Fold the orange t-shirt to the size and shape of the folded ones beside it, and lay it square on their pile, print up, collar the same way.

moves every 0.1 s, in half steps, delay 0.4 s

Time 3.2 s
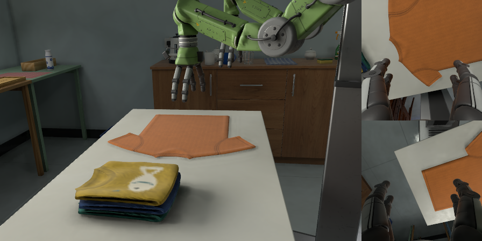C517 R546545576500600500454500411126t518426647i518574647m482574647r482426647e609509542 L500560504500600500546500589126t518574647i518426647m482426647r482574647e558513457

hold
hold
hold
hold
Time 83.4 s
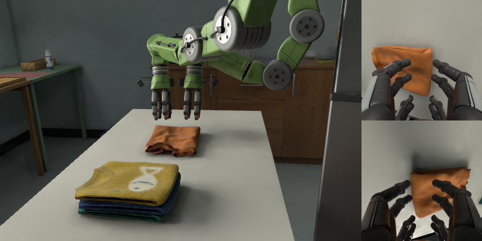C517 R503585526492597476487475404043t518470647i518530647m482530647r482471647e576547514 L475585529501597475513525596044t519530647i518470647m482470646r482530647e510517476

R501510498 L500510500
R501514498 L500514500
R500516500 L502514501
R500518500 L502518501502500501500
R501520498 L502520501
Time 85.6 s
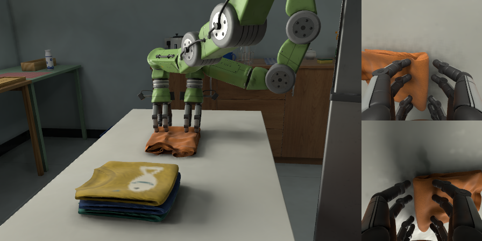C517 R503597526492597476487475404043t518470647i518530647m482530647r482471647e578550513 L475597530501597476513524596044t519530647i518470647m482470646r482530647e509521478

hold
R501502498 L501502496
R501504498
R501504498i500501500 L501504496i500501501
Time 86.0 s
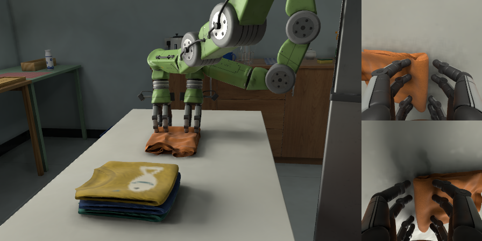C517 R503598526492597476487475404043t518470647i518530647m482530647r482471647e578550513 L475598530501597476513524596044t519530646i518470646m482470646r482530647e509521478

R501504498 Lt500501501
hold
R501504498500500500500t500498501 Lt500502501
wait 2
R501502496 Lt500503501
Rt500497501
hold
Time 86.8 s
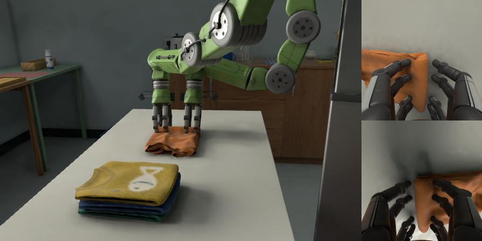C517 R502598526492597477487476404043t519472646i518530647m482530647r482471647e578550513 L475598530501597476513524596043t519529646i518470647m482470646r482530647e509521478

Rt500501500i500498500m500498500r500502500 L502504494498500499500t500499500i500503499m500502500r500497499
R501504496496500501500t500505499i500492498m500491498r500508498 L501504492496500499500t500495499i500508498m500507499r500492498
R500502494t500512497i500482495m500482495r500518495 L501504492494500498500t500489497i500517495m500516496r500484495
R501502492493500502500t500520494i500472490m500471490r500528490 L501502492492500499500t500482494i500526491m500526491r500475491
R500500494493500502500t500518494i500475491m500475491r500525491 L501500492491500501500t500482494i500526491m500525491r500475491
R502500494493500502500t500509498i500489497m500489497r500511497 L501498492493500502500t500484495i500521492m500520492r500480493
R502500494493500502500t500503500i500497501m500496500r500505500 L500500494493500502500t500490498i500512497m500512497r500488497
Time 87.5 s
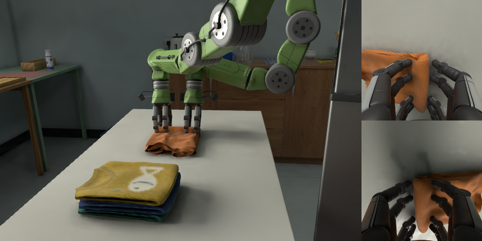C517 R502598526492597476487475404035t519474646i518526646m482525646r482475646e578550513 L475598530501597475513525596035t519526646i518474646m482474646r482525645e509521478

R500502494491500501500t500501501i500500502m500499501r500502501 L500502494491500501500t500494499i500507499m500507499r500493499
R500504494489502501500t500502500i500498500m500497500r500504500 L500502494489500501500t500495499i500507499m500506499r500494499
R500504494489500501500t500502500i500499500m500498500r500502500 L501502492489500501500t500497500i500504500m500503500r500496500
R500506494489500501500t500506499i500493498m500492498r500508498 L501502492489500501500t500495499i500506499m500506499r500494499
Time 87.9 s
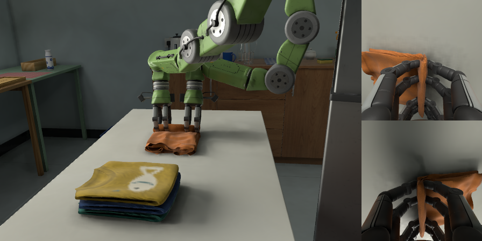C517 R502599525492596472487471405006t519487642i518510641m482510642r482490642e578550513 L475599528500595470513530595006t518513643i518491641m482490641r482509641e508519480

R500506494487500502500t500507498i500491497m500490496r500510496 L501502492487500502500
R502504494487500502500t500513495i500482492m500481492r500518492 L500500494489500503500t500489496i500513495m500513495r500488495
R502502494489500503500t500514494i500479490m500478490r500520490 L502500492493500502500t500489496i500515494m500514494r500487494
R500502494493500502500t500513495i500481492m500480491r500518492 Li500514494m500513494r500488495
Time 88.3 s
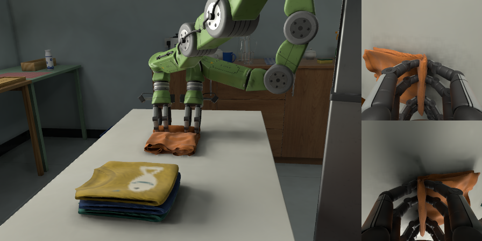C517 R502599524491593464487463408008t519487644i518511643m482512644r482489644e578550514 L475599527500593462513537592008t518514645i518489644m482488644r482510644e507515485

Rt500511496i500483493m500482492r500517493 Lt500492497i500512495m500511495r500490496
R502502494t500510496i500484494m500484493r500515494 L502500494t500493497i500510496m500509496r500492497
Rt500509497i500486495m500486495r500513495 Lt500494498i500508497m500508497r500493498
Rt500507498i500489496m500488496r500510497 Lt500495499i500507498m500506498r500494499
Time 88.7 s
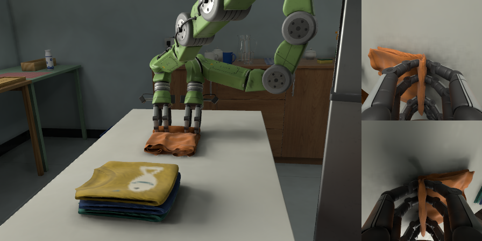C517 R502600523489589456487455412005t519490644i518510643m482511644r482491643e577550514 L475599527498590456512544589006t518512645i518490644m482489644r482509644e505507492

Rt500505498i500491496m500490496r500508497 L501500496i500506498r500495499e501510496
Rt500504499i500493498m500492498r500506499 Lt500496499m500505499r500496499
Rt500502500i500495499m500495499r500504499 Lt500497499i500505499m500504499r500497499
Rt500501500i500497500m500497499r500502500 Lt500498500i500503500m500502500r500499500
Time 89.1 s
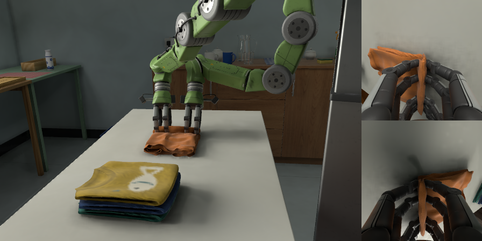C517 R502599522489589456487455412005t519490645i518511644m482511645r482491644e577550514 L475599526498590456512544589006t518512645i518489644m482489644r482509644e505507492

Rt500507497i500488495m500488495r500510496 Lt500492497i500512496m500511496r500491496
Rt500516492i500475487m500475487r500523488 Lt500483492i500525488m500524488r500478489
R501502496t500524487i500464478m500465478r500533479 L501500496t500474485i500536477m500535478r500467479
Rm500465478r500533479 Lr500467479
Rm500465478 Li500535478
Rt500523486
hold
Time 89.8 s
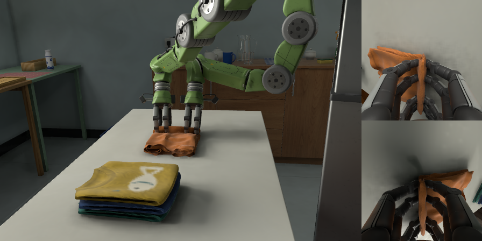C517 R502599522489589456488455412005t519490645i518511645m482511645r482491644e577550514 L475599526498590456512544589005t518511646i518490645m482489645r482508644e505508491

hold
R501496496 L499494496e504526487
R501488496503500499500 L497488495503500499500e509548473
R500482494504500499500 L498482493
R498478493504500499500 L499478491504500499500
R501476492504500499500 L501474490
R501474492504500499500 L501472490504500499500
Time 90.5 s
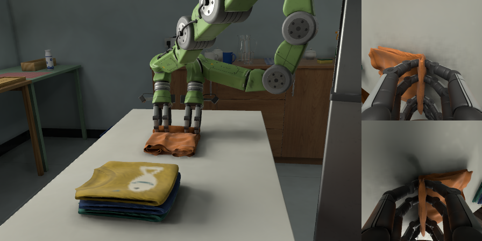C517 R502599522489589456487454412003t519491645i518510645m482511645r482492644e577550514 L475598526498590456512544589004t518510645i518490645m482490645r482508644e506510490

R501470490505498497500 L501468492504500499500
R499468489505498497500 L499468489504500499500
R499466489504500499500 L499466489504500499500
R499464489506500500500 L498464487504500499500
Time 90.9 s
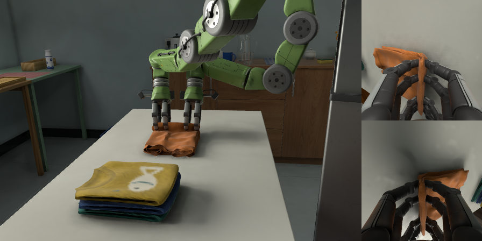C517 R502594521489590459487457410003t519491645i518510645m482511645r482492644e577550514 L474594525499591458513541590004t518510645i518490645m482490645r482508644e508519484

R500462487507500498500 L499460485504500499500
R499460485507500498500 L499458485507500498500
R499458483509500499500 L499456483507500498500
R497456482509498499500 L499456483507500498500
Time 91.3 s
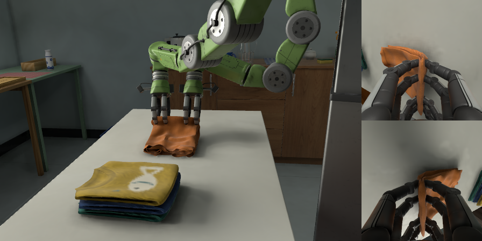C517 R502588520490592462487461409003t519491645i518510645m482511645r482492644e577549514 L474588524499592462513538592004t518510645i518490645m482490645r482508644e509522479

R497454482509498497500 L497454482509500499500
R498454480509500497500 L497456482509500499500
R500456481509500499500 L498456480507500498500
R499460483509500499500 L499458483507500498500
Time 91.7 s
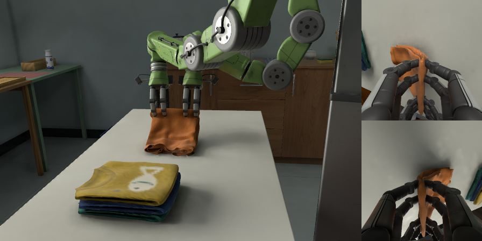C517 R501580517491594467487466407003t519491645i518510645m482511645r482492644e576547514 L474579521500594467514533593004t518510645i518490645m482490645r482508644e510523474

R499462485507500498500 L499460483507500498500
R499464485506500500500 L499464485504500499500
R501466485506500500500 L501468485504500499500
R500468487504500499500 L500468487504500499500
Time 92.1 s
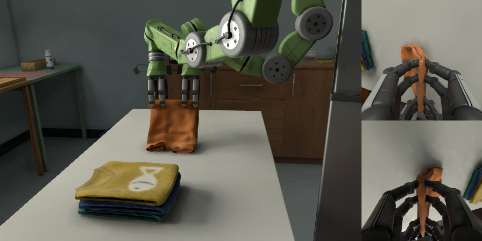C517 R501572514492596473486472405003t519491645i518510644m482511645r482492644e574542513 L473571518500596472514527595004t518510645i518490645m482490645r482508644e511520469

R500472487504500499500 L500470487505500497500
R500474487504500499500 L499472489
R499476489504500499500 L499476489504498499500
R501476492504500499500 L499478489
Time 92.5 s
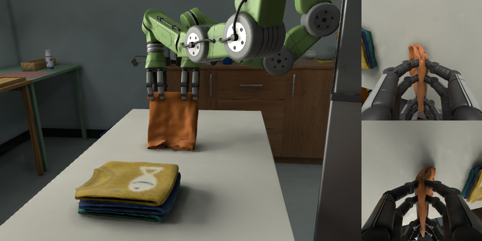C517 R501563511493597478486477404003t519491645i518510644m482510645r482492645e574535513 L473563515501597477514522596004t518510645i518490645m482490645r482508644e512516465

R501480492504500499500 L499480491504500499500
R501484492r500533478 L500484494
R500490494502500501500 L502490494
Re504486499
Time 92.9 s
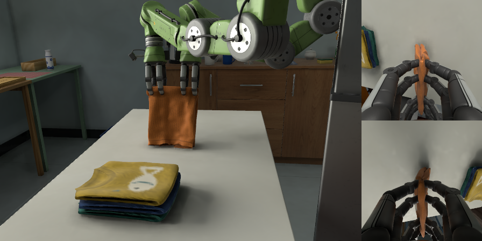C517 R500558510493598481486480403003t519491645i518510644m482510645r482491645e574529513 L473558513502598481514519597003t518510645i518490645m482490645r482508644e512512462

L501498498
hold
hold
hold
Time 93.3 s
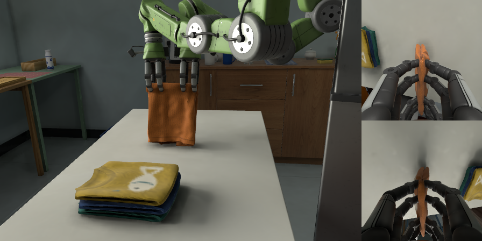C517 R500555508493598483486482403003t519491645i518510644m482510645r482491645e574526512 L472555512502598482514518597003t518510645i518490645m482490645r482508644e513510461

hold
L502498501
hold
hold
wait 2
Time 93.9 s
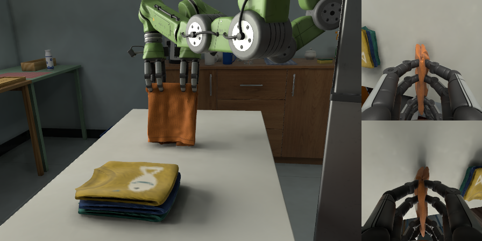C517 R500556509493598483486482403003t519491645i518510644m482510645r482491645e575525512 L472555513502598482514518597003t518510645i518490645m482490645r482508644e513510461

hold
R503494499 L501494498
R503482499e498482499 L501482498e498484499
R503466499e498466499 L501466498e498468499
R503452499e498452499 L503450499e500454500
R503446499e497448501 L503446499e500448500
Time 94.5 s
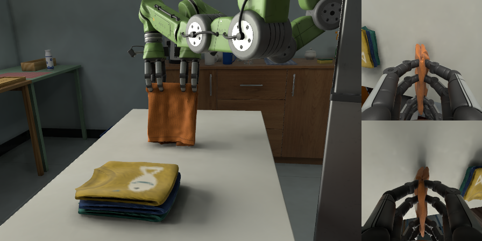C517 R500555509493598483486482403003t519491645i518510644m482510645r482491645e575525512 L472555513502598482514518597003t518510645i518490645m482490645r482508644e513510461

R501446498e496448501 L501446498e497448501
R501450498e497450501 L501448498e497450501
R501452498e498452499 L501452498e498454499
R503454499e498454499 L503454499e500456500
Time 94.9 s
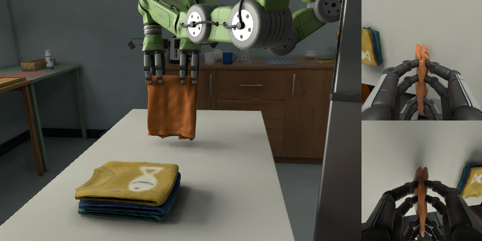C517 R500548509493598483486482403003t519491645i518510644m482510645r482491645e575518512 L472547513502598482514518597003t518510645i518490645m482490645r482508644e513503461

R503462499e500462500 L503462499e500464500
R503478499e500474500 L501476498e500474500
Re500490500 Le498490499
L501498498
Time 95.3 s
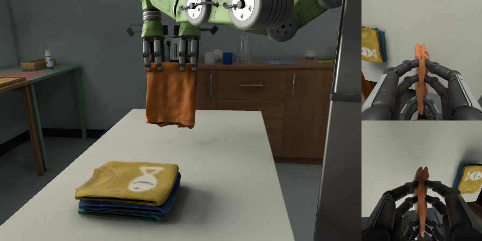C517 R500539509493598483486482403003t519491645i518510644m482510645r482491645e574508512 L472538513502598482514518597003t518510645i518490645m482490645r482508644e513493461

R501498498e498498499 Le500500500
Re498498499
hold
hold
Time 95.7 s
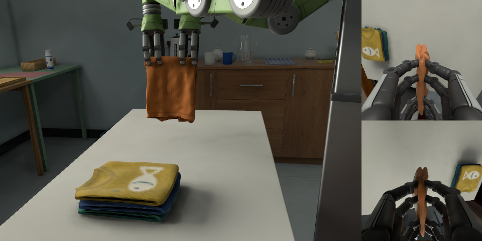C517 R500534509493598483486482403003t519491645i518510644m482510645r482491645e575502512 L472534513502598482514518597003t518510645i518490645m482490645r482508644e513487461

hold
hold
hold
B495503508
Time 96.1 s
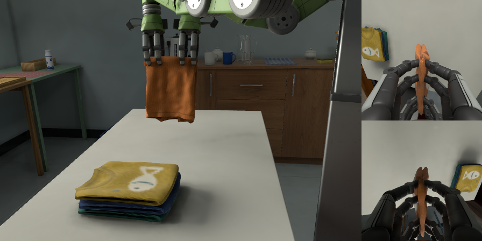C517 R500534509493598483486482403003t519491645i518510644m482510645r482491645e575502512 L472533513502598482514518597003t518510645i518490645m482490645r482508644e513487461

B487508522
B480511533
B481511531
B489506517
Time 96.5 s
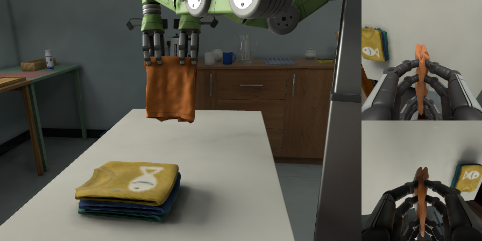C517 R500534509493598483486482403003t519491645i518510644m482510645r482491645e575502512 L472533513502598482514518597003t518510645i518490645m482490645r482508644e513487461

hold
B500500501
B499501503
R498502508 B498502505
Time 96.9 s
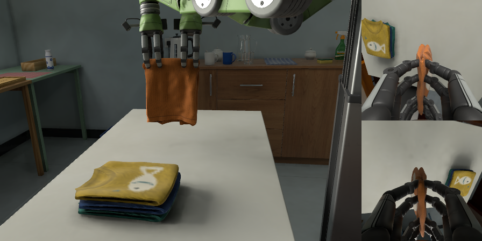C517 R501533494495598483494482402003t519491645i518510644m482510645r482491645e575502506 L473533496503598482506517598003t518510645i518490645m482490645r482508644e517487450

B496502507
B494503509
B493504510
B493505510
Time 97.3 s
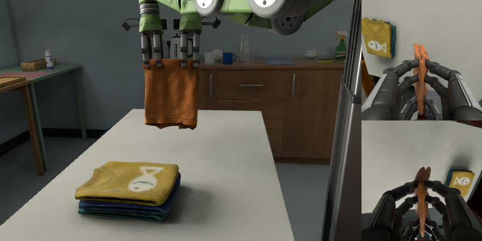C517 R500534495495598482495482402003t519491645i518510644m482510645r482491645e575502505 L472534497504598482506518598003t518510645i518490645m482490645r482508644e517487448

B493504511
B493504513
B492505514
B491505515
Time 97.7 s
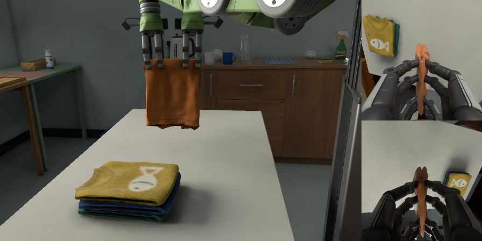C517 R502533489495598482497482402003t519491645i518510644m482510645r482491645e575502502 L474533490504598482503517598003t518510645i518490645m482490645r482508644e519487445

B491505515
B491506516
B490506516
B490506516
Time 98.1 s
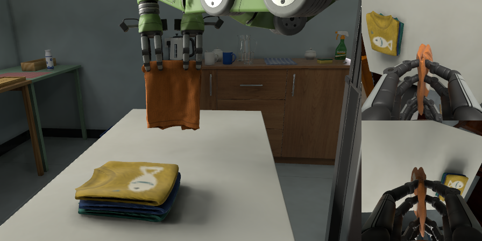C517 R502534485496598482501482402003t519491645i518510644m482510645r482491645e575502499 L474534485505598482499518598003t518510645i518490645m482490645r482508644e521487440

B490506516
B491506516
B491505516
B491505515
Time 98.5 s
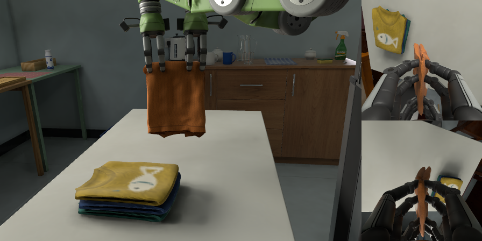C517 R504533477497598482505482402003t519491645i518510644m482510645r482491645e576502495 L476533476505598483496518598003t518510645i518490645m482490645r482508644e525487433

B491505514
B492505514
B492505513
B493504512
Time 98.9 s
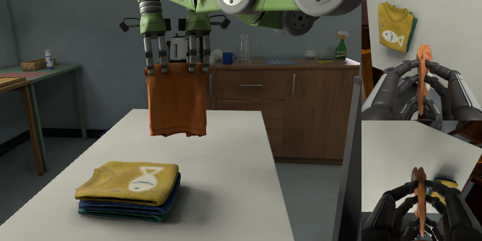C517 R505534470498598482509482402003t519491645i518510644m482510645r482491645e577502491 L477533468506598483491518598003t518510645i518490645m482490645r482508644e529487427

B493504511
B494503510
B495503508
B496503507
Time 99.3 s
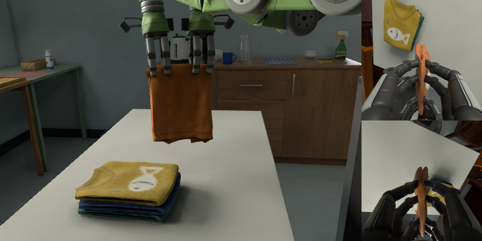C517 R507533463498598482513482403003t519491645i518510644m482510645r482491645e578502488 L479533460507598483487518598003t518510645i518490645m482490645r482508644e532487422

B497502505
B498501504
hold
hold
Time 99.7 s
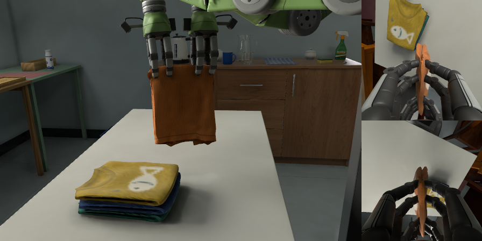C517 R508533460499598482516482403003t519491645i518510644m482510645r482491645e578502486 L481533455507598483484518597003t518510645i518490645m482490645r482508644e535487418

B499501501
hold
B498501502
B498501503
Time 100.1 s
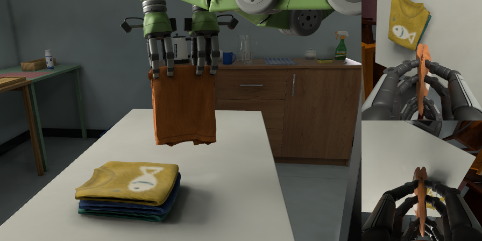C517 R509533458499598482517482403003t519491645i518510644m482510645r482491645e579502485 L481533453508598483483518597003t518510645i518490645m482490645r482508644e536487417

B497501504
B497502505
B497502506
B497502506
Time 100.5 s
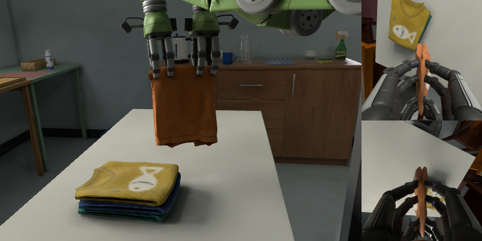C517 R509534457499598482517482403003t519491645i518510644m482510645r482491645e579502484 L482533452508598483483518597003t518510645i518490645m482490645r482508644e536487416

B496502507
B495503507
B495503508
B496503508
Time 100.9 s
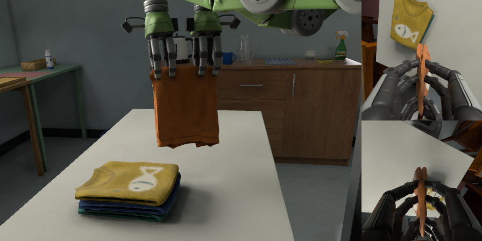C517 R510533455499598482519482403003t519491645i518510644m482510645r482491645e579502483 L483533450508598484481518597003t518510645i518490645m482490645r482508644e538487414

B496503508
B495503508
B495503508
B495503508
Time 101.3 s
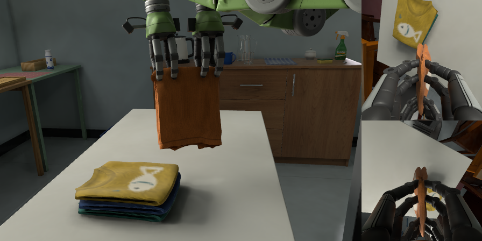C517 R511533452500598482521482404003t519491645i518510644m482510645r482491645e580502481 L484533446508598484479518596003t518510645i518490645m482490645r482508644e540487412

B496503507
B496502507
B500500500
hold
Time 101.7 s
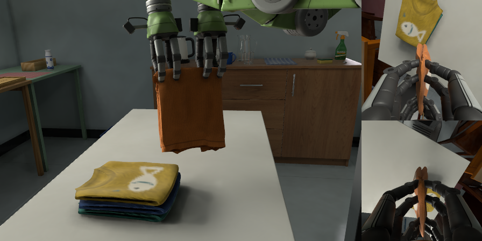C517 R513534448500598482523482404003t519491645i518510644m482510645r482491645e580502479 L485533442509598484477518596003t518510645i518490645m482490645r482508644e542487409

hold
hold
hold
hold
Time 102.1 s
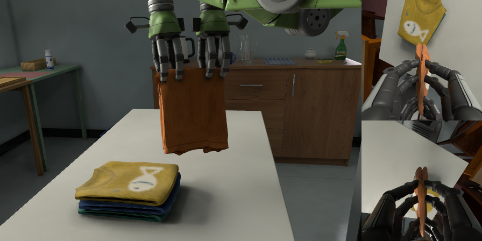C517 R514533446500598482524482405003t520491645i518510644m482510645r482491645e581502478 L486533440509598484476517596003t518510645i518491645m482490645r482508644e543487407

hold
hold
hold
hold
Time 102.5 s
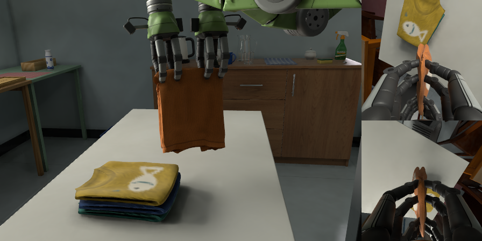C517 R513534447501598482524482405003t520491645i518510644m482510645r482491645e581502478 L486533440509598484476518596003t518510645i518490645m482490645r482508644e543487408

hold
hold
hold
hold
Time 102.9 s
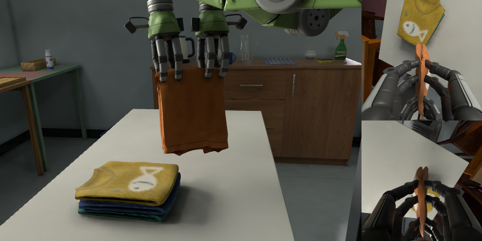C517 R513533447500598482524482405003t520491645i518510644m482510645r482491645e581502478 L486533440509598484476518596003t518510645i518490645m482490645r482508644e543487408

hold
hold
B501499498
B503498495
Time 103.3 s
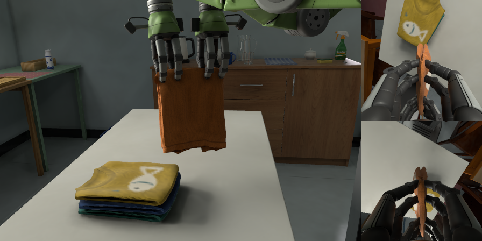C517 R513533447500598482524482405003t520491645i518510644m482510645r482491645e581502478 L486533440509598484476518596003t518510645i518490645m482490645r482508644e543487408

B505497492
B504498493
B500500501
hold
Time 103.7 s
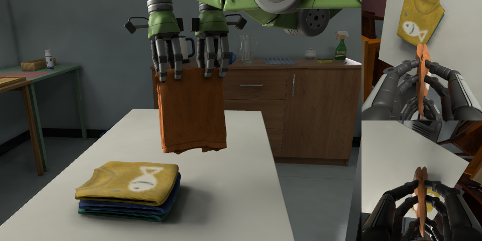C517 R513533447500598482524482404003t520491645i518510644m482510645r482491645e581502479 L486533441509598484477518596003t518510645i518490645m482490645r482508644e543487408

hold
hold
hold
hold
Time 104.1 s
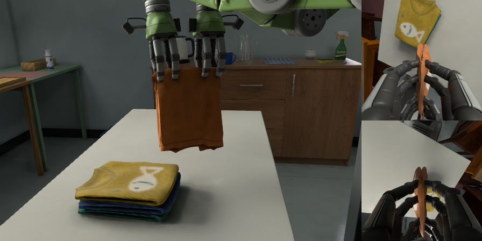C517 R512534449501598481523482404003t520491645i518510644m482510645r482491645e580502480 L484534443509598484477518596003t518510645i518490645m482490645r482508644e541487410

hold
hold
hold
hold
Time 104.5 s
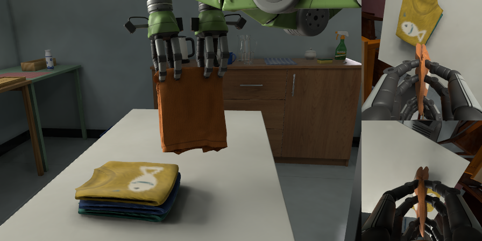C517 R513533448500598482523482404003t520491645i518510644m482510645r482491645e580502479 L485533442509598484477518596003t518510645i518490645m482490645r482508644e542487409

hold
hold
hold
hold
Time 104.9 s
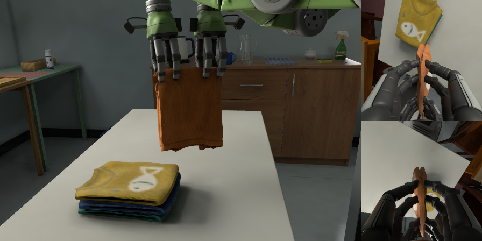C517 R512534449500598482523482404003t520491645i518510644m482510645r482491645e580502479 L485533442509598484477518596003t518510645i518490645m482490645r482508644e542487409

hold
hold
hold
hold
